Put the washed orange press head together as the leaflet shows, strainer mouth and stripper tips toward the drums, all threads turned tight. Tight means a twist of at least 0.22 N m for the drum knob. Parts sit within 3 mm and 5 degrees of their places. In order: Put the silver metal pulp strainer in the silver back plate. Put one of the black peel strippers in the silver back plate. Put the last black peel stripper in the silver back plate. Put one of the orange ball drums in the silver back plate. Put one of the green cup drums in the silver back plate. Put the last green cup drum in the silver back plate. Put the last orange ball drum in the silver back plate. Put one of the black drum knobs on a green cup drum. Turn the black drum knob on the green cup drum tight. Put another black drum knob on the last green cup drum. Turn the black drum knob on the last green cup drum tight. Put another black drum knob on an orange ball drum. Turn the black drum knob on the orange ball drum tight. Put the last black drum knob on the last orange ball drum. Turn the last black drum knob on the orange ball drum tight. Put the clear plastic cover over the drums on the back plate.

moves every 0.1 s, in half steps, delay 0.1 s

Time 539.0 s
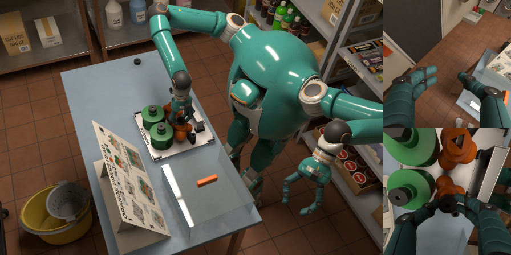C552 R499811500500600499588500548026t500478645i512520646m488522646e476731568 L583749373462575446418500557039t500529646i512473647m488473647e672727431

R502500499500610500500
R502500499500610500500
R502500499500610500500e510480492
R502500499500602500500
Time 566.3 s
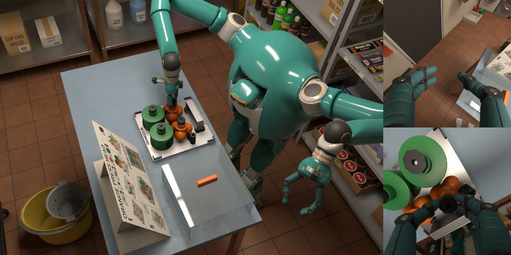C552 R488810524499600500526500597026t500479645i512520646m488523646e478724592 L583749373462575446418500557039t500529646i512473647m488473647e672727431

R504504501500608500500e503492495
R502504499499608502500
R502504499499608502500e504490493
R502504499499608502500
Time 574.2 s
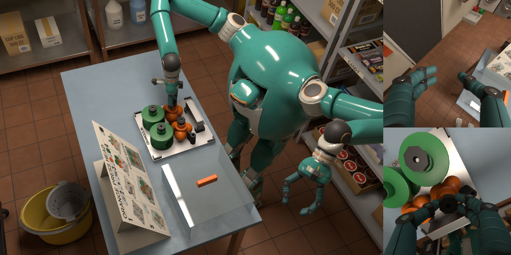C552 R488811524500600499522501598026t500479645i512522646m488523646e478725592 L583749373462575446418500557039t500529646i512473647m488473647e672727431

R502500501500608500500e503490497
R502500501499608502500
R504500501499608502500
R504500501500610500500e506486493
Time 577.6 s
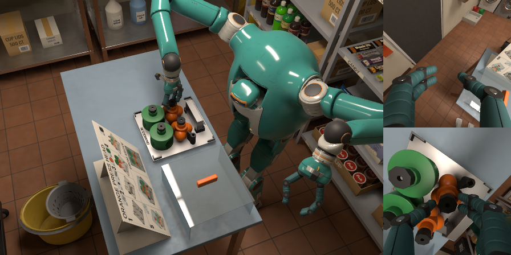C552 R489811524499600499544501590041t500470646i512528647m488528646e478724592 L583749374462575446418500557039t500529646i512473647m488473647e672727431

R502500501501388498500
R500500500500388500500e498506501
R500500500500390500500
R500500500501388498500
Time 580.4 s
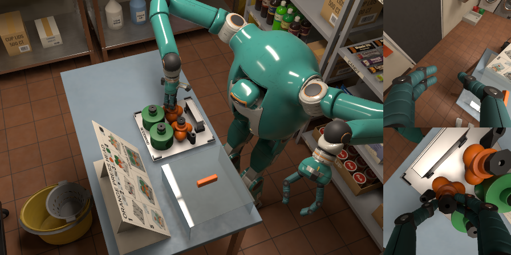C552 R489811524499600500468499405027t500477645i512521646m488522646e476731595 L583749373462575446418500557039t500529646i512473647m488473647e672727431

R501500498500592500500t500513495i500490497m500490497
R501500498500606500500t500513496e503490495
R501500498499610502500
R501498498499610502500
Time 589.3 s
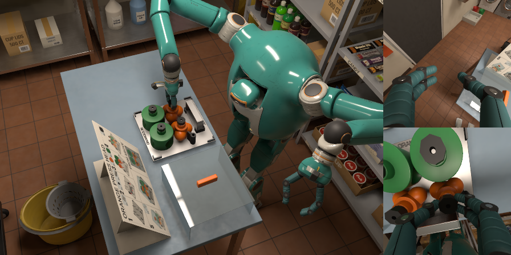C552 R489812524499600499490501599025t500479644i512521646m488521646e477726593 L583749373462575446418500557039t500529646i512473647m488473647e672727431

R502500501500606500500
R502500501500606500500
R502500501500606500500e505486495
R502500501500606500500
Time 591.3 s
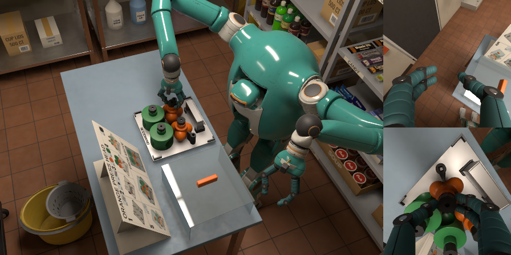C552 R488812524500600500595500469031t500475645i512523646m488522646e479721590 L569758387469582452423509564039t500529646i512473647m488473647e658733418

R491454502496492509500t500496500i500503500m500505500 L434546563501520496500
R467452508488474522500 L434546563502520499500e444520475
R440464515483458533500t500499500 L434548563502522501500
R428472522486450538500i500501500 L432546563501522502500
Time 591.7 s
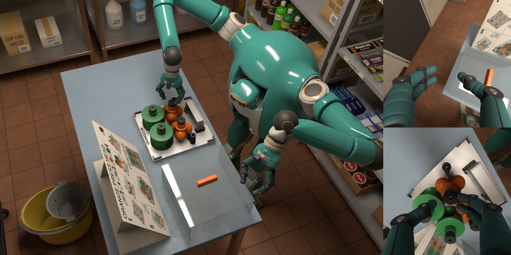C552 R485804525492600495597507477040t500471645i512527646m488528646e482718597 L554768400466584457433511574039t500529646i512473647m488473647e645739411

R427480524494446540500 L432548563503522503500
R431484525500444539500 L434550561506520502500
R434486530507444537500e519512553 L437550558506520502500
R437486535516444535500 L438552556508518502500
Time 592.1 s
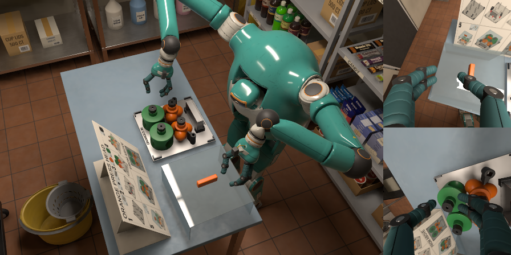C552 R469799530469593481593534515041t500471645i512528646m488528646e485721612 L540779414458584465446508584039t500529646i512473647m488473647e632746407

R439486536522446535500 L443552551510516501500
R442490539527446532500 L457548538511514499500
R446490542530446528500 L473540524509510498500
R449488546535448526500 L489522510
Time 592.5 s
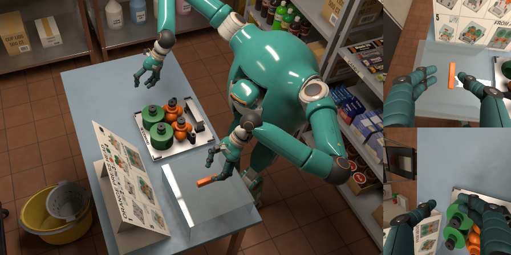C552 R455796538454586479567549555041t500471645i512528646m488528646e489724621 L528790426455586476457502590039t500529646i512473647m488473647e619753406

R450488549538448520500 L497508503502502501500
R451488553541448517500
R454488558542448515500
R457488563542446513500
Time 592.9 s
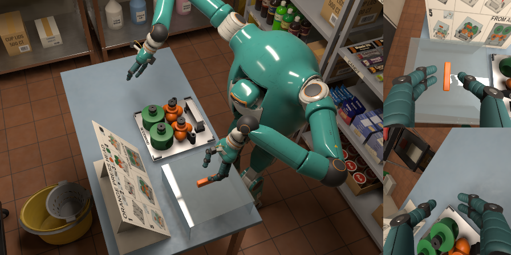C552 R444793549448584483532537587041t500471645i512528646m488528646e493727629 L526793427454587479459500591039t500529646i512473647m488473647e618755406

R457488569541446511500
R459488578537446510500
R464488582530448510500
R474490574519458513500
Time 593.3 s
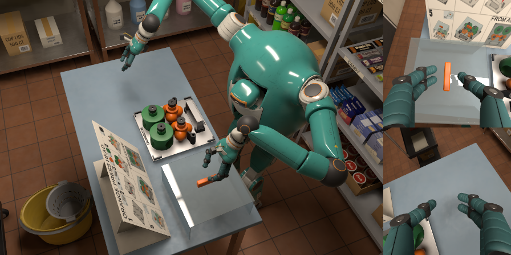C552 R435791564447584487492510599041t500471645i512528646m488528646e499732638 L526793427454587479459500591039t500529646i512473647m488473647e618755406

R483492558509470513500e544544547
R492496531502484507500e526528526
R496500507
hold
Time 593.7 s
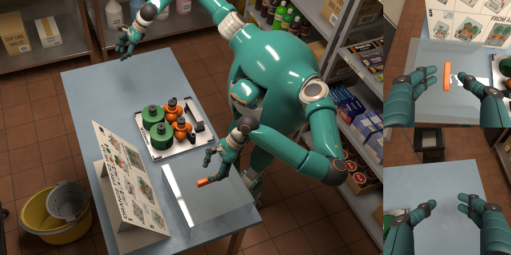C552 R431789576444581481469500595041t500471645i512528646m488528646e508740647 L526793427454586479459500591039t500529646i512473647m488473647e618755406

hold
hold
hold
L500520500
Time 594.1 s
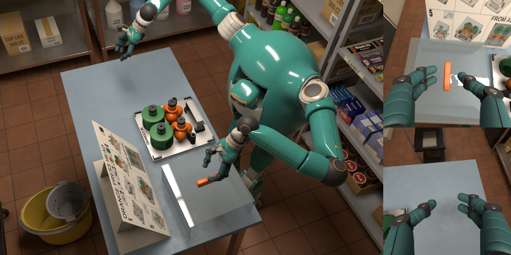C552 R431789576444581481469500595041t500471645i512528646m488528646e508740647 L526793427454587479459500591039t500529646i512473647m488473647e618755406

R500500500 L500542500501502498500
L500558500
L500558500
L500552500
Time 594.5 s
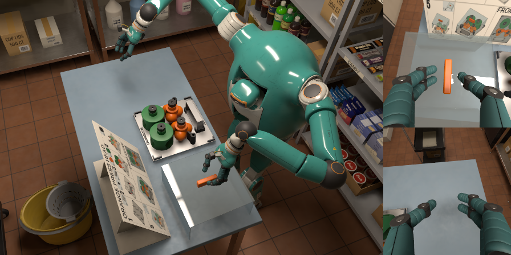C552 R431789576444581482469500595041t500471645i512528646m488528646e508740647 L526802427455587480459500591039t500529646i512473647m488473647e619759406

L500538500
L500520500
hold
hold
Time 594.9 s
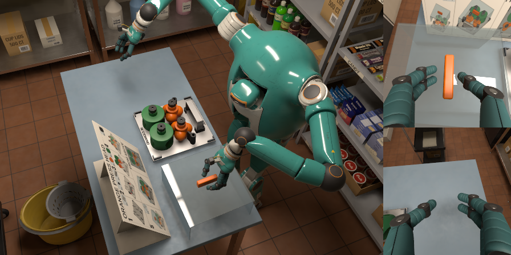C552 R431789576444581481469500595041t500471645i512528646m488528646e508740647 L526808427455587480460500591039t500529646i512473647m488472647e620763406

R500500500 L500502500t500495500i500505500m500505500
L500504500
Lt500495500i500505500
Lt500495500i500505500m500505500
Lt500495500i500505500m500505500
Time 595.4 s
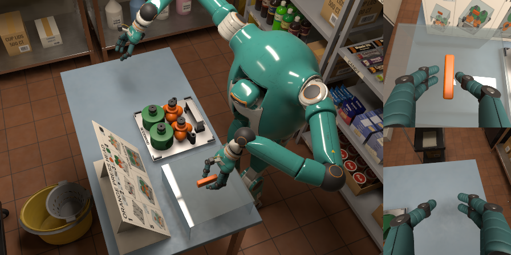C552 R431789576444581481469500595041t500471645i512528646m488528646e508740647 L526808427455587479459501591031t500524646i512477647m488475647e619763406

Lt500495500i500505500m500505500
Lt500495500i500505500m500505500
Lt500499500i500505500m500505500
Li500505500m500505500
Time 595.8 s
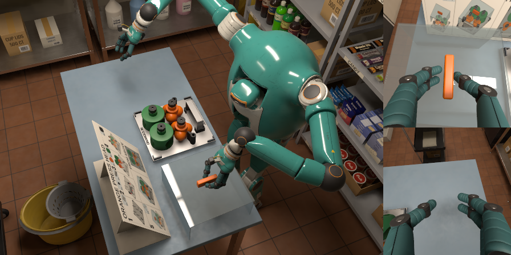C552 R431789576444581482469500595041t500471645i512528646m488528646e508740647 L526808427455587479460501591021t500519646i512483647m488479647e619763406

Lt500501500i500506500m500505500
Lm500505500
L500502500i500501500m500505500
L499500502m500505500
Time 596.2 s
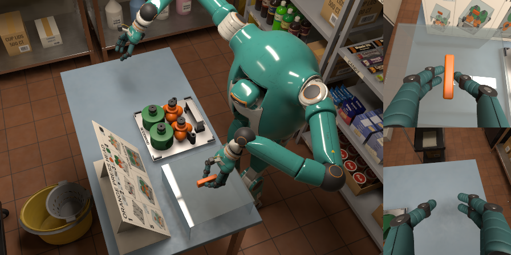C552 R431789576444581481469500595041t500471645i512528646m488528646e508740647 L526808427455587479460501591018t500520646i512487647m488483647e619763406

Lm500505500
Lt500498499i500502499m500502500
L500500500t500489496i500510496m500506497
Lt500479491i500517493m500514494
Lt500475488i500521490m500518491
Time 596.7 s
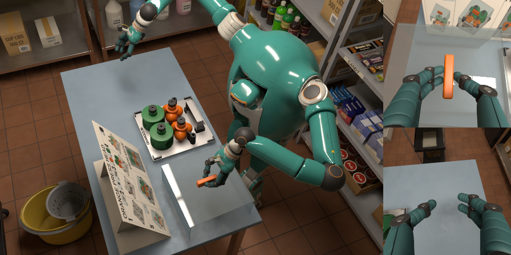C552 R431789576444581481469500595041t500471645i512528646m488528646e508740647 L526808427455587480460500591015t500519645i512487647m488487647e619763406

Lt500480491i500517492m500514494
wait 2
L500470500
L502438501
L500404500t500478490i500520491m500516493e500448500
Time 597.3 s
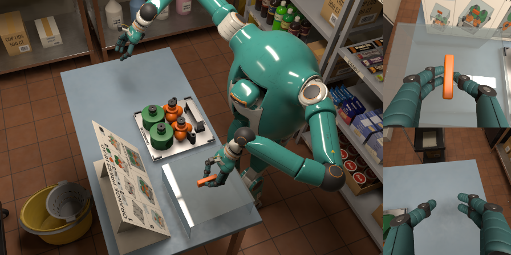C552 R431789576444581482469500595041t500471645i512528646m488528646e508740647 L526807427455587480460500591012t500517645i512488647m488488646e619762406

L501390504500502500500t500475488i500522490m500518492
L496388515501514496500t500473485i500524488m500520490
L490402530504526491500t500473486
L481420549503532488500
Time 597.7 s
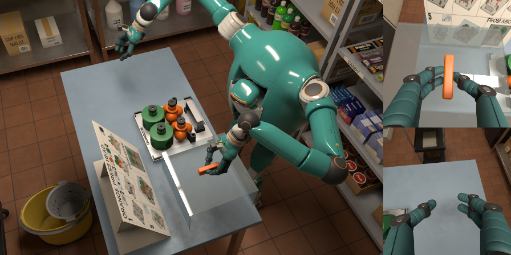C552 R431789576444581481469500595041t500471645i512528646m488528646e508740647 L526785428455588482463500593012t500517645i512488647m488488646e617751406

L474436561501534488500
L471452571501536490500
L471464571502536492500
L474474570502536494500
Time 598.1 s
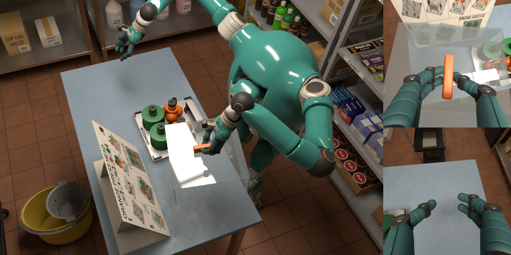C552 R431789576444581482469500595041t500471645i512528646m488528646e508740647 L521771441460591495488501599012t500517645i512488647m488488646e604745409

L474478568499536496500
L472482567499536498500
L472486569501536498500
L474488568501536498500
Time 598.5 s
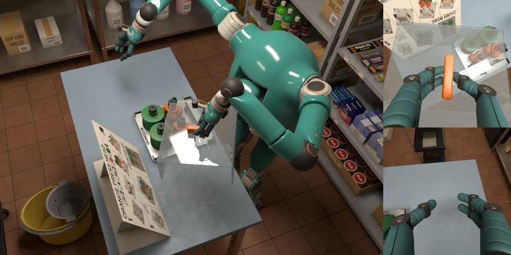C552 R431789576444581482469500595041t500471645i512528646m488528646e508740647 L515767456463593505515501599012t500517645i512488647m488488646e592743413

L475488566501536498500
L475490566500536500500
L475492566502536501500
L472494567501538502500
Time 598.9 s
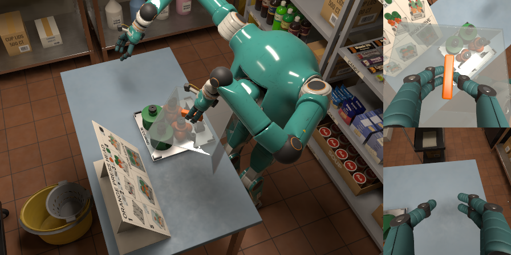C552 R431789576444581482469500595041t500471645i512528646m488528646e508740647 L509765471467593515542500591012t500517645i512488647m488488646e580742419

L472496567501536502500
L472500567503536503500
L474502570505536505500
L473508571505536505500
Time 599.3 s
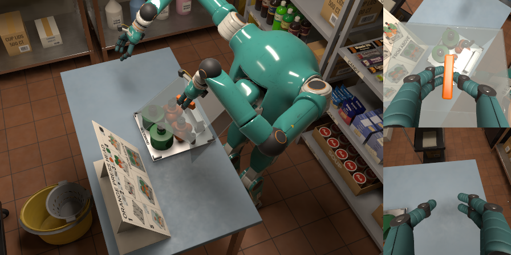C552 R431789576444581482469500595041t500471645i512528646m488528646e508740647 L503765486472593525565499576012t500517645i512488647m488488646e570743427

L471512573505536505500
L469526572507534506500
L469540570508534508500
L478562554510532509500
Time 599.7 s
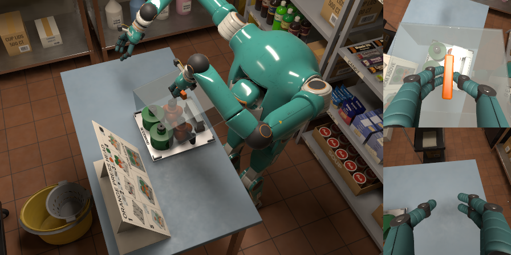C552 R431789576444581482469500595041t500471645i512528646m488528646e508740647 L497769502476590536583499556012t500517645i512488647m488488646e561747435

L485576535511528507500
L492572514507516504500
L497554503
L502528501500500500500
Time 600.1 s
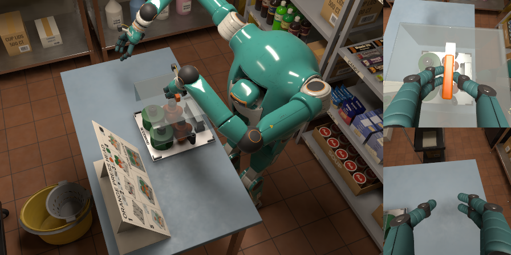C552 R431789576444581482469500595041t500471645i512528646m488528646e508740647 L493784511481586546592500538012t500517645i512488647m488488646e557760438

hold
hold
L501496498
hold
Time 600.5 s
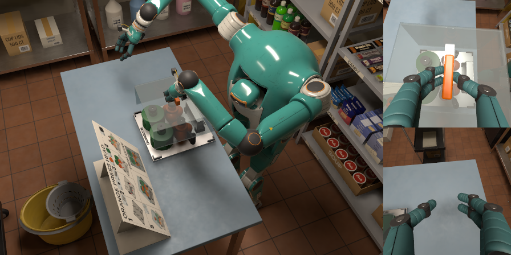C552 R431789576444581481469500595041t500471645i512528646m488528646e508740647 L493788511481586546592500538012t500517645i512488647m488488646e558762438

hold
L497522497
L493548496500498500500
L493556494
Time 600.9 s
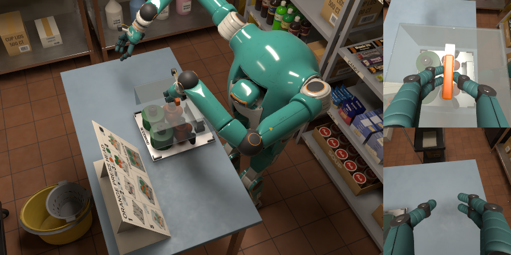C552 R431789576444581481469500595041t500471645i512528646m488528646e508740647 L493790511480586546592500538012t500517645i512488647m488488646e558763438

L495546497500498500500
L498526499
hold
hold
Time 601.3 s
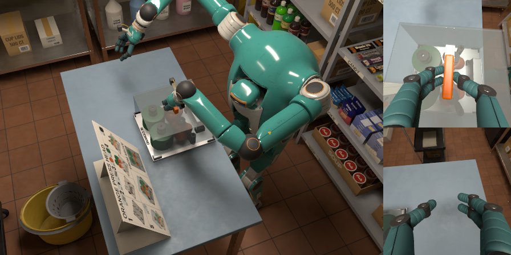C552 R431789576444581482469500595041t500471645i512528646m488528646e508740647 L492801510480587546592500540012t500517645i512488647m488488646e559769438

hold
L500492500499498498500
L500490500497498495500
L497494503498500493500
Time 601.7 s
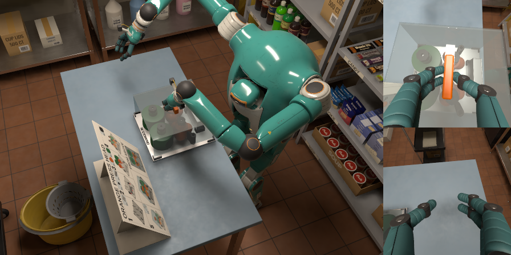C552 R431789576444581481469500595041t500471645i512528646m488528646e508740647 L492800510480587546592500540012t500517645i512488647m488488646e559768438

L495502505498500493500
L491502502497500497500
L492500498
L500502500497500503500
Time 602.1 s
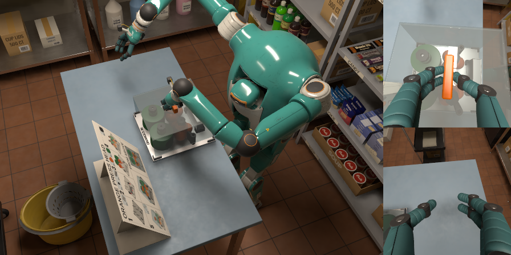C552 R431789576444581482469500595041t500471645i512528646m488528646e508740647 L490800511484589544591497540012t500517645i512488647m488488646e557767440

L507504504498500506500
L506502508
L504498507502500501500
L504500501506500500500
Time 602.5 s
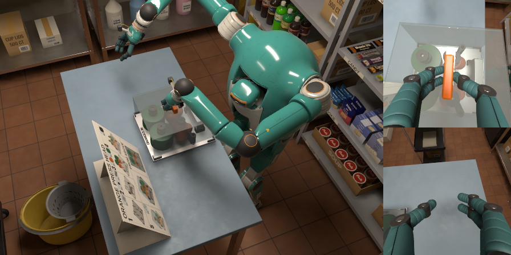C552 R431789576444581481469500595041t500471645i512528646m488528646e508740647 L491802512481589543591500540012t500517645i512488647m488488646e557768440

L502504494508500500500
L498506491
L495502495
L499504498499500502500
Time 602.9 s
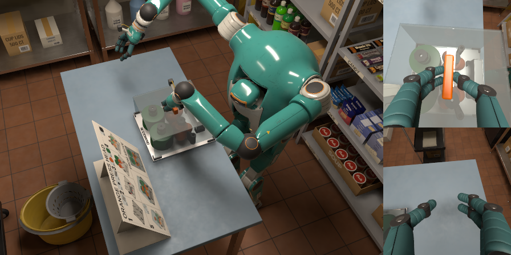C552 R431789576444581482469500595041t500471645i512528646m488528646e508740647 L491803511482587546591498540012t500517645i512488647m488488646e558770439

L505508497501500504500
L507510496
L505506495
L503502497
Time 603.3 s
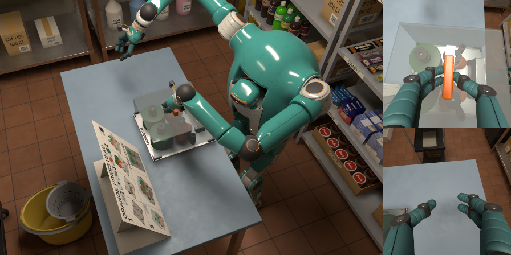C552 R431789576444581481469500595041t500471645i512528646m488528646e508740647 L491805511480586547591500540012t500517645i512488647m488488646e560771438

hold
L502502499
hold
L502506501t500480491i500519491m500515494
Lt500493497i500507497m500505498
L500508500498500499500t500501500i500499500m500499500
L500506500t500502500i500498500m500498500
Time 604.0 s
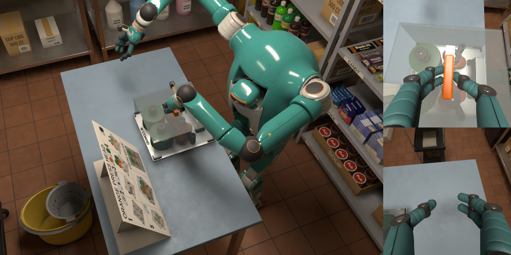C552 R431789576444581482469500595041t500471645i512528646m488528646e508739647 L492805511479586547591500540012t500517645i512488647m488487646e560772437

Lt500503500i500497500m500497500
L502502501500500500500t500504500i500496500m500495500
L502496499t500513500i500485500m500484501
L501478498t500520501i500478500m500472501
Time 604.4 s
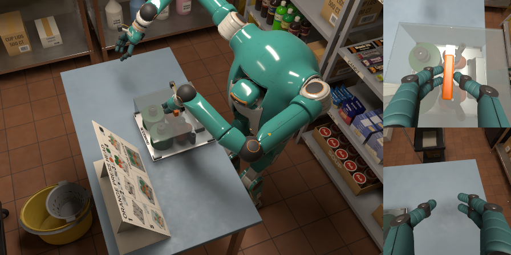C552 R431789576444581482469500595041t500471645i512528646m488528646e508740647 L492805511480586546592500540019t500521645i512485647m488485645e560772437

L502456501498500501500t500522501i500475500m500469500
L508448502492498508500t500513500m500482500
L518448501484494514500t500506500m500494500
L540452498477492517500
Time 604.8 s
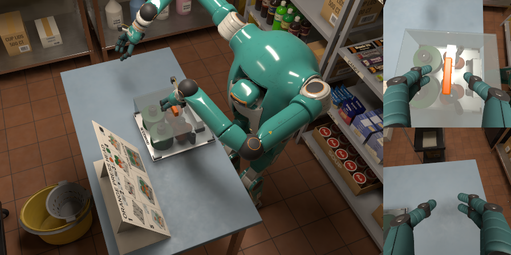C552 R431789576444581481469500595041t500471645i512528646m488528646e508740647 L492797510477587544591504541067t500542646i512460647m488456646e559767437

L559458495475492516500
L577462491475494516500
L585464489476494514500
L588468488477494510500
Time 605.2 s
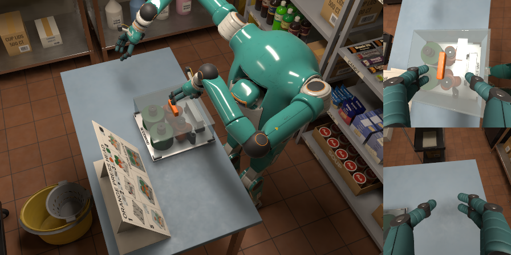C552 R431789576444581481469500595041t500471645i512528646m488528646e508740647 L504788509463589526587523544070t500544646i512457647m488457646e563756432

L582472488480494507500
L567478491482496504500
L549484494487498503500
L526492496493498502500
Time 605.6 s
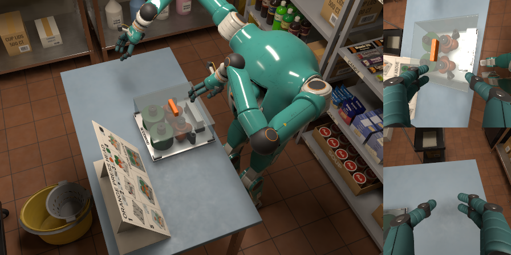C552 R431789576444581481469500595041t500471645i512528646m488528646e508740647 L521781506456589511583536543070t500544646i512457647m488457646e567746429

L509498498
L500500500499500498500
hold
hold
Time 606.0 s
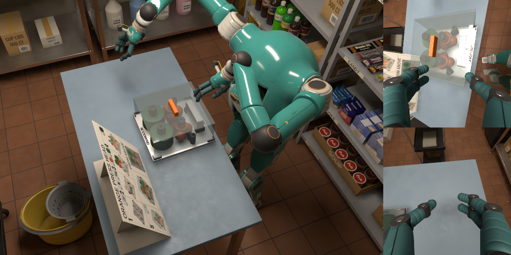C552 R431789576444581482469500595041t500471645i512528646m488528646e508740647 L524780505455589507582538542070t500544646i512457647m488457646e567743429

hold
hold
hold
hold
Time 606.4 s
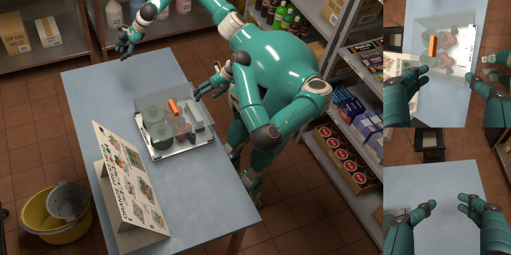C552 R431789576444581481469500595041t500471645i512528646m488528646e508740647 L524780505455589507583538542070t500544646i512457647m488457646e567743430

hold
hold
hold
hold
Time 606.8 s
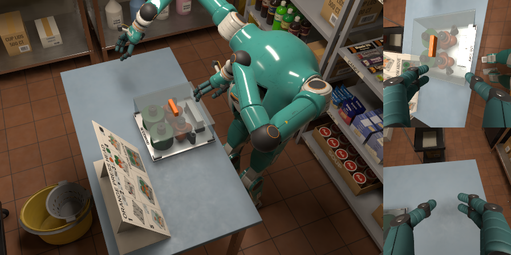C552 R431789576444581481469500595041t500471645i512528646m488528646e508740647 L524780505455589507583538542070t500544646i512457647m488457646e567743430

done
